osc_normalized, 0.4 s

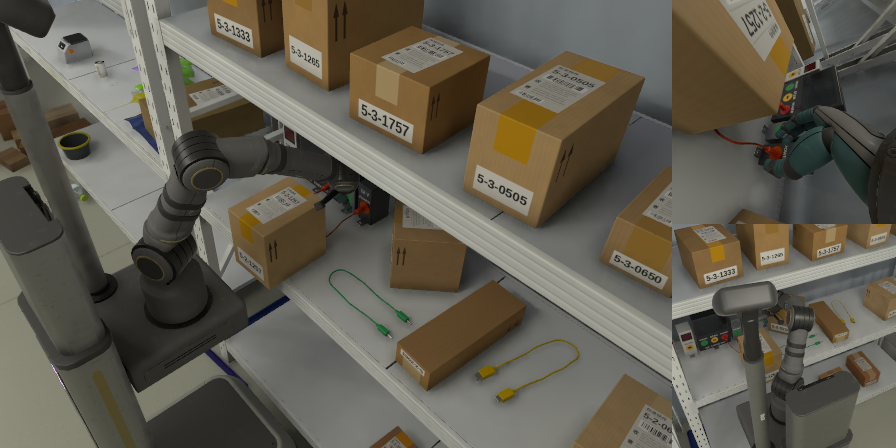R 497 -64 131, 30 -10 -95, 34 94 1, 32, tips 13 17 104, 20 62 105, 5 62 105. Base. Camera -236 -887 1029, 49 57 -66, 76 -65 0

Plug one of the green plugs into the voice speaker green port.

[-0.245, -0.490, -0.003, 0.006, 0.005, -0.628, 0.20, 0.000, 0.000, 0.000, 0.000, 0.000, 0.000, 0.000, 0.000, 0.000, 0.000, 0.000, 0.000]
